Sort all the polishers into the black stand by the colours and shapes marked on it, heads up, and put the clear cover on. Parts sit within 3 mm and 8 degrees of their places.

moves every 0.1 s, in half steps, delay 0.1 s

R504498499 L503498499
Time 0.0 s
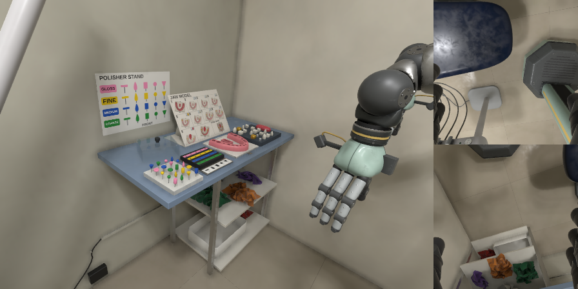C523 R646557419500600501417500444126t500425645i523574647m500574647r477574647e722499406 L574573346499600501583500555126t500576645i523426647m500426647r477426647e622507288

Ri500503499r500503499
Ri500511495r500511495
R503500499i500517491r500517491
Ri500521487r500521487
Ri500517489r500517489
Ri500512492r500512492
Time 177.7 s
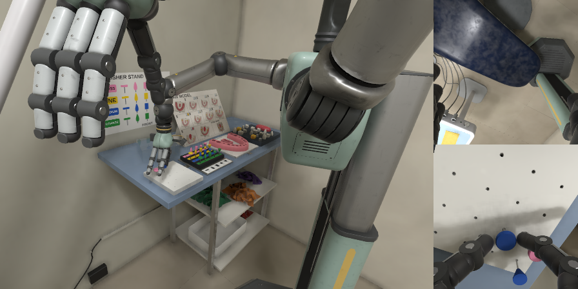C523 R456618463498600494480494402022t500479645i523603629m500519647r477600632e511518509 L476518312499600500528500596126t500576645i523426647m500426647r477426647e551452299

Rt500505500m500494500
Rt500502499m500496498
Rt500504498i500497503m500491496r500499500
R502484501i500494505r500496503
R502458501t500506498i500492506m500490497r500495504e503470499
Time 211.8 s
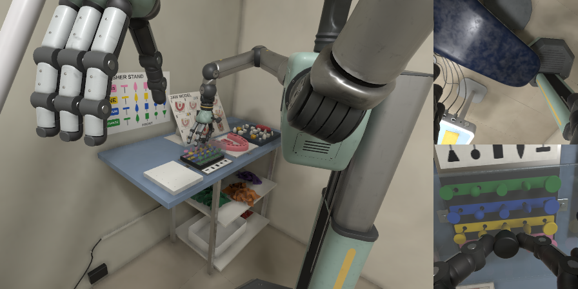C523 R497604506496600496433494426019t500480644i523578645m500517646r477578645e559508544 L477518312499600500528500596126t500576645i523426647m500426647r477426647e551452299

hold
R501498498
R501498498500498500500
R501500498
R501504498
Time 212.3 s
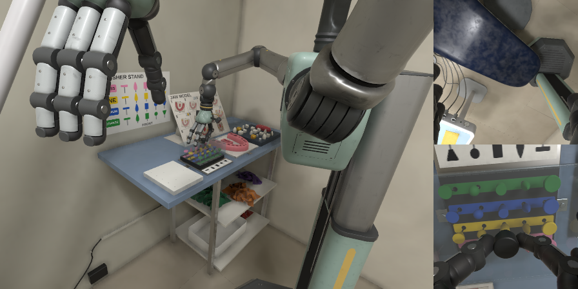C523 R496604506496600496433494426019t500480644i523578645m500517646r477578645e559508544 L477518313499600500528500596126t500576645i523426647m500426647r477426647e551452299

R503506499
R503506499
hold
R502500501
hold
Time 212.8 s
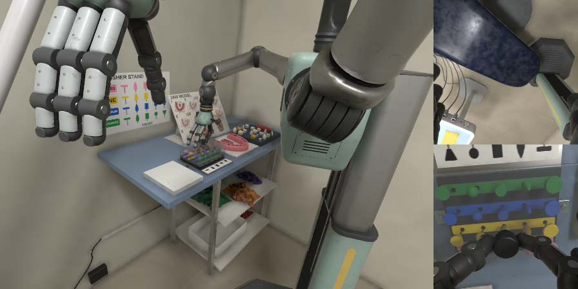C523 R496606506496600496433494426019t500480644i523578645m500517646r477578645e558509544 L476518313499600500528500596126t500576645i523426647m500426647r477426647e551452299

hold
R503504499
R503510499
R503512499
R503510499
R503508499
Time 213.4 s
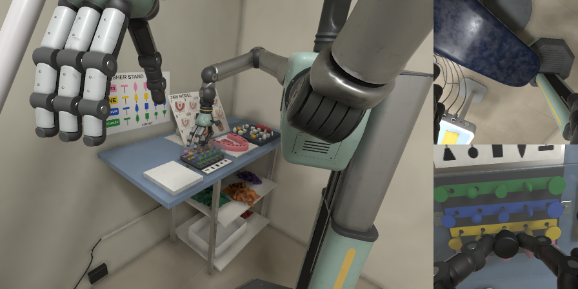C523 R496608506496600496433494426019t500480644i523578645m500517646r477578645e558510544 L476518313499600500528500596126t500576645i523426647m500426647r477426647e551452299

R502504501
hold
R503500499
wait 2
Rt500508498m500487496
Rt500499500m500499500
R502502501m500501500
hold
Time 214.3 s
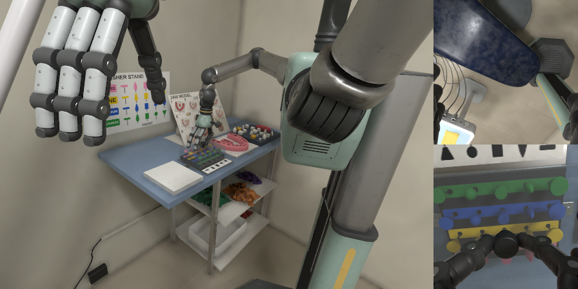C523 R496609506496600496433494426020t500480644i523578645m500518646r477578645e557511544 L477518312499600500528500596126t500576645i523426647m500426647r477426647e551452299

Rt500499500m500501500
hold
Rt500495500i500502499m500505500r500502499
Rt500491501i500512494m500508500r500512494
Rt500490501i500517491r500514492
Rt500490501i500514492m500504500r500514492
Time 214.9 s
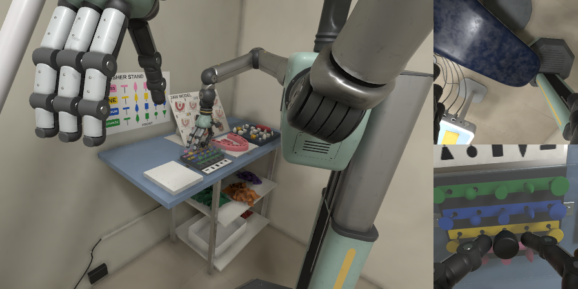C523 R496609506496600496433494426034t500474644i523588640m500526646r477587641e557511544 L476518312499600500528500596126t500576645i523426647m500426647r477426647e551452299

R503500499t500491501i500512491m500501500r500513491
Ri500508494r500511492
R504484499i500507494
R504456499r500504496e509478499
R510430488t500502500e515468499
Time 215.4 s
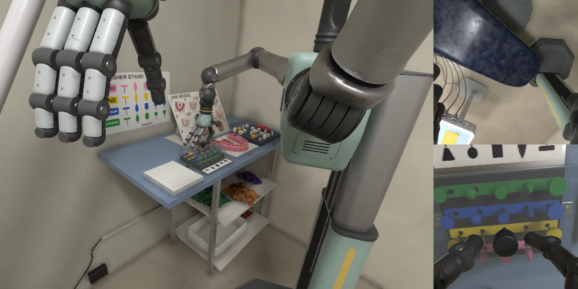C523 R496607506496600496433494426043t500467645i523601631m500527646r477601631e558510544 L476518313499600500528500596126t500576645i523426647m500426647r477426647e551452299

R522416471t500505500r500502498e519468500
R534414460i500501499r500502498e518468497
R537416457e517456493
R531432462r500504496e512452489
R524450472r500504496e509464492
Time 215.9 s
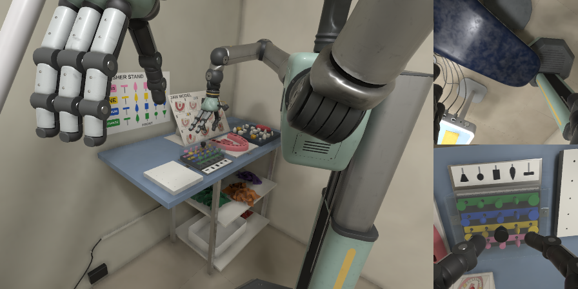C523 R503586498495600496434494426039t500470645i523602629m500527646r477599632e563501543 L477518312499600500528500596126t500576645i523426647m500426647r477426647e551452299

R514470483
R506486494
hold
hold
R503500499
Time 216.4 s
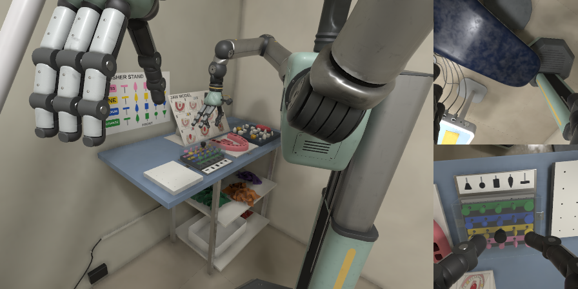C523 R506581495496600496433494426039t500471645i523602629m500527646r477599632e565496542 L476518313499600500528500596126t500576645i523426647m500426647r477426647e551452299

hold
hold
hold
hold
hold
hold
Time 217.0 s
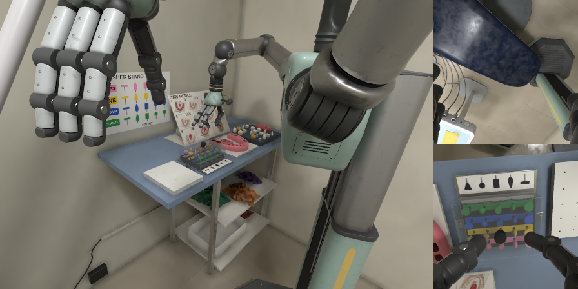C523 R506581495496600496433494426039t500471645i523602629m500527646r477599632e565496542 L476518312499600500528500596126t500576645i523426647m500426647r477426647e551452299

hold
hold
hold
hold
hold
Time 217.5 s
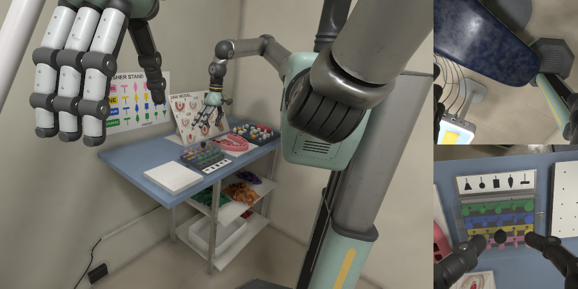C523 R506581495496600496433494426039t500471645i523602629m500527646r477599632e565496542 L476518312499600500528500596126t500576645i523426647m500426647r477426647e551452299

done
